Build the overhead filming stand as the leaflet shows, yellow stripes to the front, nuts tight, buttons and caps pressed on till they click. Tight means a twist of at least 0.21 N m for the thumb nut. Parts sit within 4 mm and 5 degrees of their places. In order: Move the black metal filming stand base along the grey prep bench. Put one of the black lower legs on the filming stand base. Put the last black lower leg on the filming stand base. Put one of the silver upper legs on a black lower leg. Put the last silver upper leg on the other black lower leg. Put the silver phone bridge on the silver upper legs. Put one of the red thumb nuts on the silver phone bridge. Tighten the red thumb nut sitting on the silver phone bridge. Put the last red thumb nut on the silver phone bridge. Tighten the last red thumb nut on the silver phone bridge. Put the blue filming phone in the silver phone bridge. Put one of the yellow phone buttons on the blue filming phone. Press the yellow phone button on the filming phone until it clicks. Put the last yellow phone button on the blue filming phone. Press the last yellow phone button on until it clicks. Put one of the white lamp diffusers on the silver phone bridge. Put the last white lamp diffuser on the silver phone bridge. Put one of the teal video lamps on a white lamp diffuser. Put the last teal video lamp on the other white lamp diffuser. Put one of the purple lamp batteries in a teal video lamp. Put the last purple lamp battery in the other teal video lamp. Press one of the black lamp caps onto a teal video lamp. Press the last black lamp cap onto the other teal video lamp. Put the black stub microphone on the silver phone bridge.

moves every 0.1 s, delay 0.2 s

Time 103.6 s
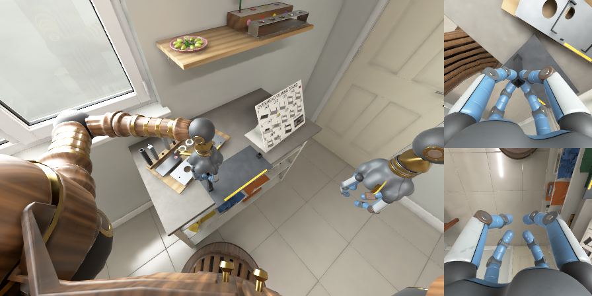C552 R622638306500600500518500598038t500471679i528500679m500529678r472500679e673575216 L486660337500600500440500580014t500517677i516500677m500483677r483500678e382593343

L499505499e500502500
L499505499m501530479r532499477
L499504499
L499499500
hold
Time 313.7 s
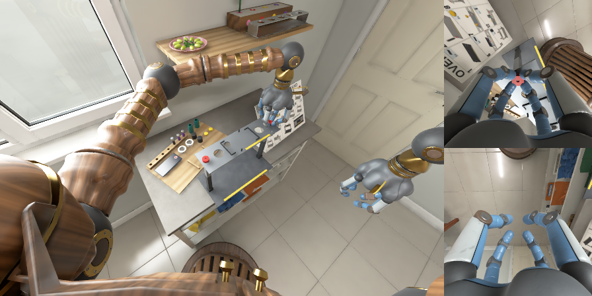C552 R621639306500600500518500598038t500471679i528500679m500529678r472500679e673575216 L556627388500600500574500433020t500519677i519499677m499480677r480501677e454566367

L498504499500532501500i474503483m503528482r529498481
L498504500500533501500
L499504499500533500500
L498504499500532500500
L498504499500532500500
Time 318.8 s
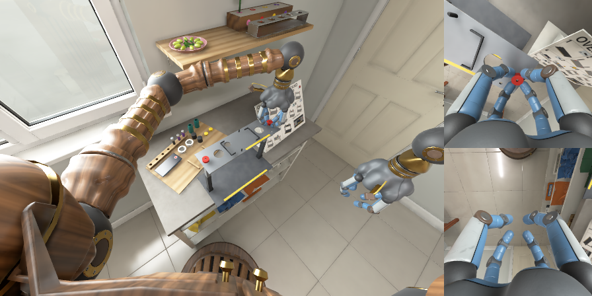C552 R621639306500600500518500598038t500471679i528500679m500529678r472500679e673575215 L556627388500600500460500591026t500522677i523501678m499476677r478499676e455572366

Lt500506501m501495501
Lm501498501r497501501
L499495499e503495500
L499490499e502492500
L498485499
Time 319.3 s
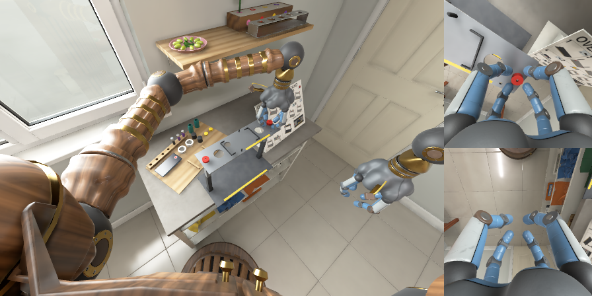C552 R621639306500600500518500598038t500471679i528500679m500529678r472500679e673575215 L556626388500600500460500592042t500530678i530500679m500469679r470500678e455571366

L498480499
L499483499
hold
hold
hold
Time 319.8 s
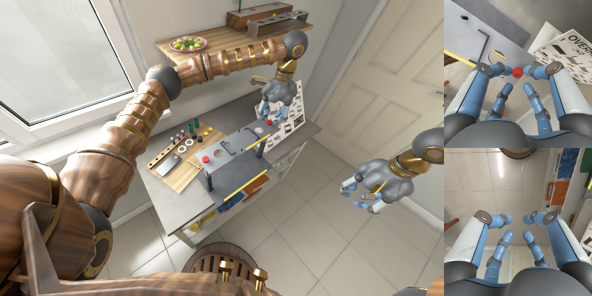C552 R621639306500600500518500598038t500471679i528500679m500529678r472500679e673575215 L556619388500600500460500592042t500530678i530500679m500469679r470500678e455567366

L498499499
hold
L498500499
L498500499
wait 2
Lt500501501i502500501m500499500r498500501
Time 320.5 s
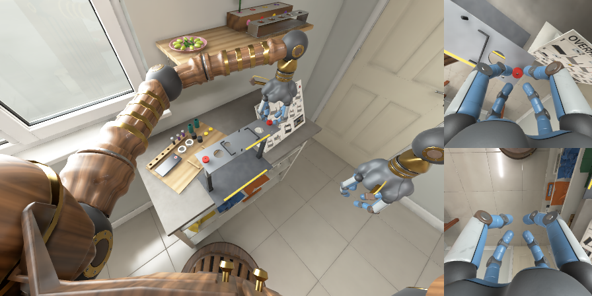C552 R621639306500600500518500598038t500471679i528500679m500529678r472500679e673575215 L556619388500600500460500592042t500530678i530500679m500469679r470500678e455567366

Lt500514505i517500505m500487504r481500506
Lt500537508i548500508m500460507r447500508
Lt500557504i593500491m500437503r406500491
Lt500557497i595500476m500436496r408500476
Lt500541494i566500473m500457493
Lt500524494m500479494
Lt500512496i511500491r487500490
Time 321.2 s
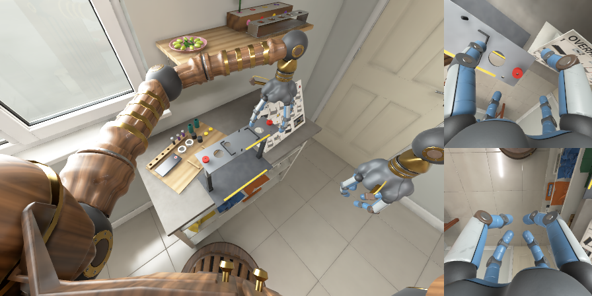C552 R621639306500600500518500598038t500471679i528500679m500529678r472500679e673575215 L556619388500600500460500592156t500587685i614500678m500411685r384500678e455567366

hold
Lt500501500i503500497
Lt500499500
L497499499t500492500m500504500
L490499499t500487500m500509500
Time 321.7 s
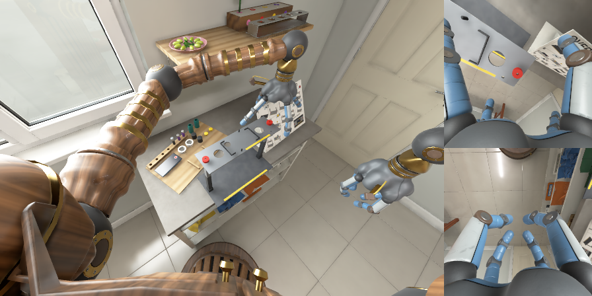C552 R621639306500600500518500598038t500471679i528500679m500529678r472500679e673575215 L556619388500600500460500592196t500612678i645500658m500391679r354500658e455567366

L480499498t500488500m500512500
L469498498500499500500t500491500m500512500e472501501
L460498499t500494500m500511500e463490501
L452498499500499500500t500495500m500512500e456485500
L448499498499498500500t500495500m500512500e453493497
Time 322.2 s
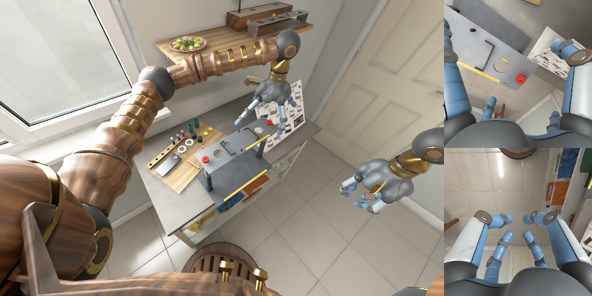C552 R621639306500600500518500598038t500471679i528500679m500529678r472500679e672575215 L548620388500600500459500591174t500596679i646500658m500403679r354500657e447568366

L447498498499498500500t500494500m500512500e454500495
Re500502503 L447498498499498500500t500492500m500512500e454503492
L447499498499498501500t500492500m500512500e454504490
L447499499499497501500t500492500m500512500
L448502498499497501500t500492500m500512500
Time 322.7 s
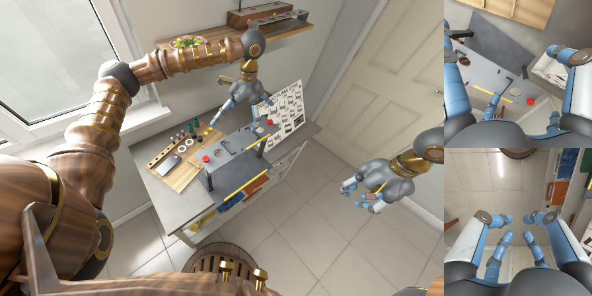C552 R621638306500600500518500598038t500471679i528500679m500529678r472500679e673575215 L519619387501600501456500590143t500585679i646500658m500423679r354500657e415565363

L449502498500497500500t500492500m500512500e457492484
L450505498500498500500t500491500m500512500e456483481
L451508498499498501500t500492500m500512500e460493481
L454512498499497501500t500489500m500505500e465507481
L457517498499497500500t500488500m500505500e467512480
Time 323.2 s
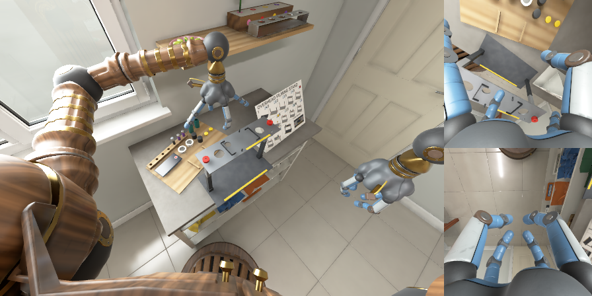C552 R621639306500600500518500598038t500471679i528500679m500529678r472500679e673575215 L494620387501600501452499588115t500574679i646500658m500439679r354500657e395563355

L460523497500497500500t500488500
L462527495500497501500t500497500m500502500
L464531492500497501500t500492498i497500503m500513497r502500502
L465533492500497500500t500497500i501500500m501500500r501500500e476518478
L465536491500497500500t500495500m500498500e476518476
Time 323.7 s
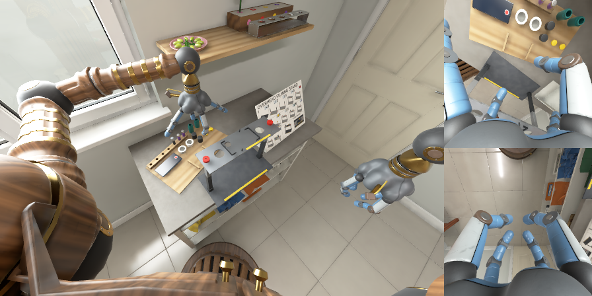C552 R622638306500600500518500598038t500471679i528500679m500529678r472500679e673575215 L472631386500600500447500585092t500558679i646500658m500447679r354500657e376569343

L466537490500498500500i501500499r499500499
L466537490500498500500r497500497
L466537490500497500500r497500497
L466538489i502500498r495500496
L467538489501498501500i503500497e484526471
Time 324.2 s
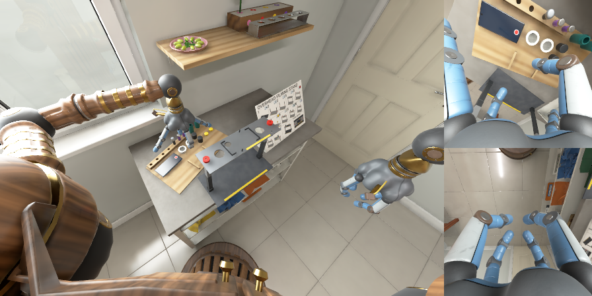C552 R622639306500600500518500598038t500471679i528500679m500529678r472500679e674576215 L452653381501600500443500582086t500553679i644500659m500448679r358500661e360583326

L467537489r495500496
L467537489500499500500r496500497
L467538489500499500500r498500498
L469536490
L478528492
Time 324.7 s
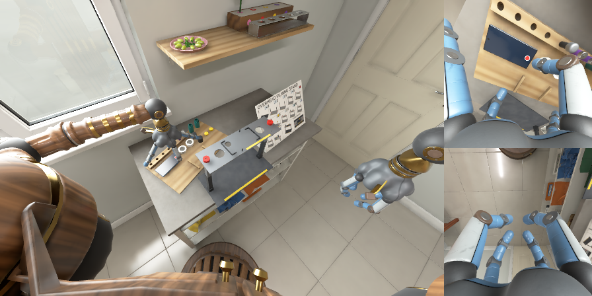C552 R622638306500600500518500598038t500471679i528500679m500529678r472500679e674575216 L435672376501600500441500581086t500553679i644500660m500447679r354500658e353593312

L488519495
L495512498
L498506499
L500502499
hold
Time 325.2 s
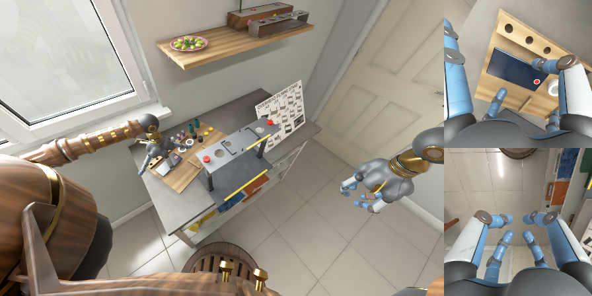C552 R622638306500600500518500598038t500471679i528500679m500529678r472500679e674575216 L425687373501600500440500580086t500553679i644500660m500447679r356500659e350599302

hold
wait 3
L501500499
hold
hold
hold
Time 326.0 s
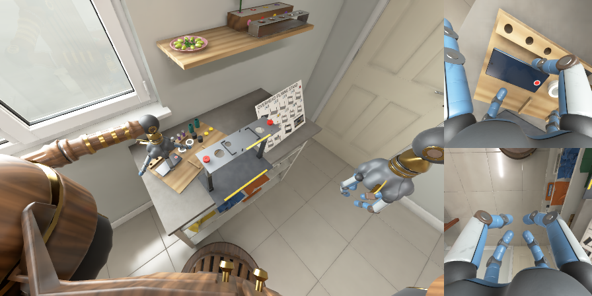C552 R622638306500600500518500598038t500471679i528500679m500529678r472500679e674575216 L426687373500600500440500580086t500553679i644500660m500447679r356500659e350599303

L500503499500499500500
L500507500500498500500
L500510500
L499511499500499500500
L500509499
L500505499
